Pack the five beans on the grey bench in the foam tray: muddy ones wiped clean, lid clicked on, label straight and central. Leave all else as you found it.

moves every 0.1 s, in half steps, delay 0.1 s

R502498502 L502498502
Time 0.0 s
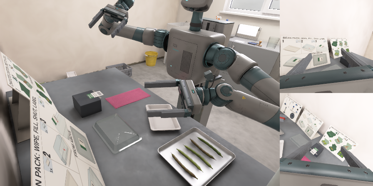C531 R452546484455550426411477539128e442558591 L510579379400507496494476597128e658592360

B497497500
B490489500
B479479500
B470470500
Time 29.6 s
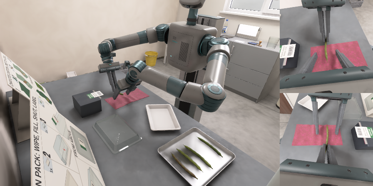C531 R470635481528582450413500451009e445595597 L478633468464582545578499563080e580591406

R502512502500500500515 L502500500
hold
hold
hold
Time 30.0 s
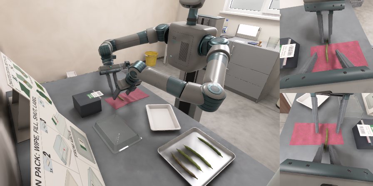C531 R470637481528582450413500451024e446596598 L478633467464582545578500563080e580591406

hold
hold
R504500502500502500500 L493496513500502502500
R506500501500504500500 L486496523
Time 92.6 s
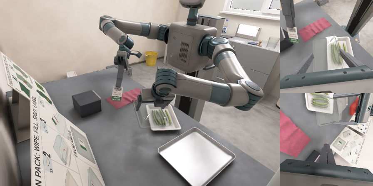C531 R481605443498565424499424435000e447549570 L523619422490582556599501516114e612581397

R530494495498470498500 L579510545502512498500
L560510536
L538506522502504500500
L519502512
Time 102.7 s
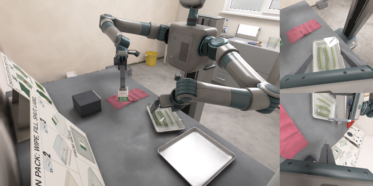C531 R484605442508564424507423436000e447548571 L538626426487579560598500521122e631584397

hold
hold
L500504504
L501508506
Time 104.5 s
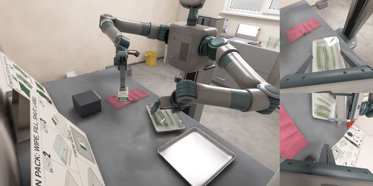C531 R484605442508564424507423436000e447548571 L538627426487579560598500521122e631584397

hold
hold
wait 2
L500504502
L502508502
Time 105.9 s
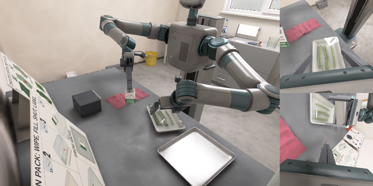C531 R497606438510565424509424436000e449549562 L538627426487579560598500521128e631584398

R608508473498494500500e531510425 L502442496498496500500
R608508473498494500500e535516422 L503436486498492500500
R608508473498494500500 L508450461496480498500
R610508473500494500500 L512474439494468499460
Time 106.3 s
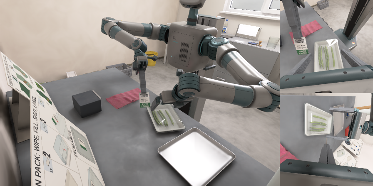C531 R515608433512564424511423437000e455551549 L538618424484580558597500526128e632581397

R610510473500492498500 L513494430494464497460
R606508472500492498500 L514500438494468499460
R590506477 L508500461496478498460
R571504483498496500500e537506448 L504498481498488500460
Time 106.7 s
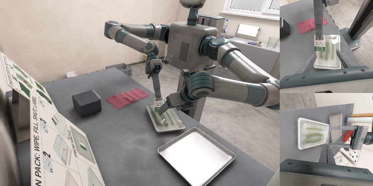C531 R533609428516565425513424437000e462554537 L541618413475582552590500543058e638579398

R543502492e525500467 L502498496498496500460
R522500498e514496483 L500498502500500500460
R508498501500498500500e505500493 L500498502500500500460
Re504502496 L500498502500500500488
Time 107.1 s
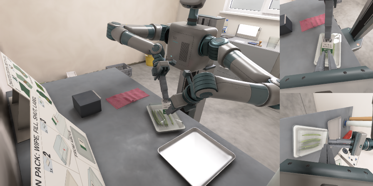C531 R538610426516564425514423437000e465554533 L541618412474582552590500544000e639578398

hold
hold
L500498504
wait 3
R497508508
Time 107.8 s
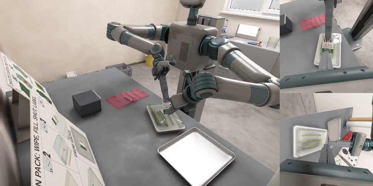C531 R538610426517564425514423437000e465554533 L541618412474582552590500544000e639578398

R493518511500498498500
R491524511
R493522509
R497522512500498500500
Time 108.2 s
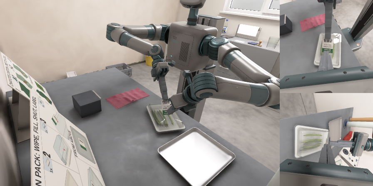C531 R537613427518564425514423437000e463557535 L541618412474582552590500544000e639578398

R499520514 L500498504
R498522516 L497502514
R498522518 L495508527
R498524516 L492512541
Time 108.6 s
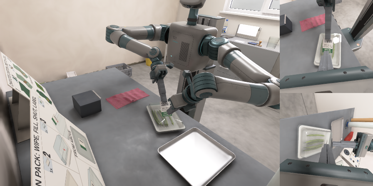C531 R537617429518564426515423437000e462561536 L540618413474582552590500544000e639579398

R497524514 L490516545
R499524510 L492520541
R499524508 L493524531
L498526518
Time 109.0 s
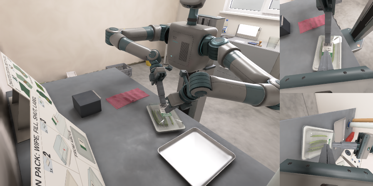C531 R536621431518564426515423437000e461565537 L539622419474582551590500544000e639580398

R500508504500500500514 L499522510
L500514504
hold
hold
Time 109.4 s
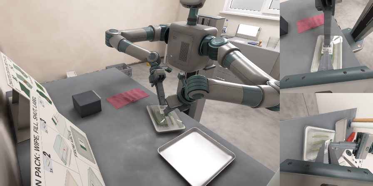C531 R536623431518564426515423437014e461566537 L538625421474582552590500544000e639581398

hold
hold
R500496502
R497490510
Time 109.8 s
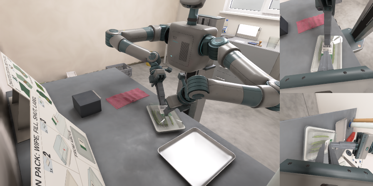C531 R536623431518564426515423437014e461566537 L538625421474582552590500544000e639581398

R496482520
R493476529
R492468537e486468523 L500502502
R479458550502500500500 L500492504e496496498
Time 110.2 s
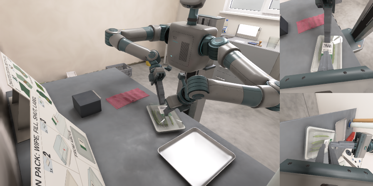C531 R535620434518564426515423437014e459563540 L538625421474582552590500544000e639581398

R462446564504500500540 L499482510e490490497
R439438576506500501540 L495482529
R418436582508500501540 L490488543
R406438584508500503530 L492506541
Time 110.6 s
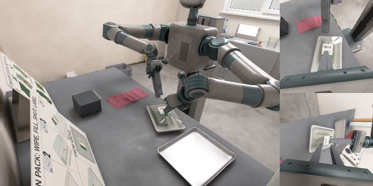C531 R528612444518566427515425436059e453552552 L538623423474582552590500544000e639580398

R403440580510500503500 L495516527
R420450568e478430601 L499516512
R439460552508500501500 L500506504
R465476532 L500492504
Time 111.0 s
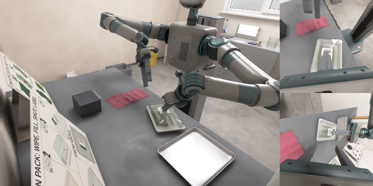C531 R513603457517569430516428432080e449540569 L537625427474582552590500544000e639581398

R481488516 L499482510
L495482527
R498498504 L492490541
L492506539
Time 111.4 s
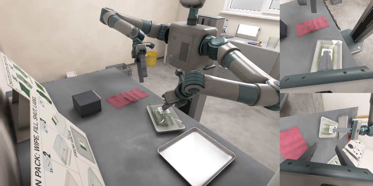C531 R510601459517571431516429431080e449538572 L537623429474582552590500544000e638581398

L495516527
L499514512
hold
hold
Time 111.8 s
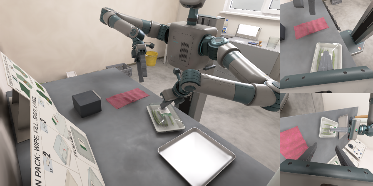C531 R510601459517571431516430431080e449538572 L536625433474582552590500544000e637582398

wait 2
L502484502
L506462495
L517436468
L530422439500500500540
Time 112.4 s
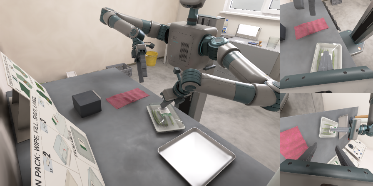C531 R510601459517571432516430431080e449538572 L536622432474582552590500544000e638580398

L544416415500500500540
L549416407500500500540
L544426417500500500540
L534444436
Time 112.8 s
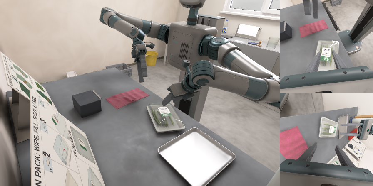C531 R510601459516571431516430431080e449538572 L543608418474582552589500545064e642575398

L521466464
L510482483
hold
hold
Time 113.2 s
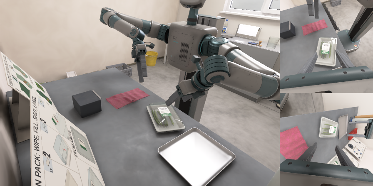C531 R510601459516571431516430431080e449538572 L546603412474581552590500544079e642574398

hold
hold
hold
hold
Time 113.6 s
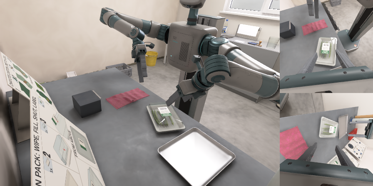C531 R510601459516571431516430431080e449538572 L546603412474582552590500544079e642574398

hold
hold
hold
hold
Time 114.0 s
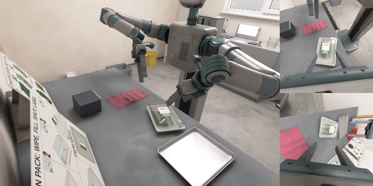C531 R510601459517571431516430431080e449538572 L546603412474582552590500544079e642574398

done
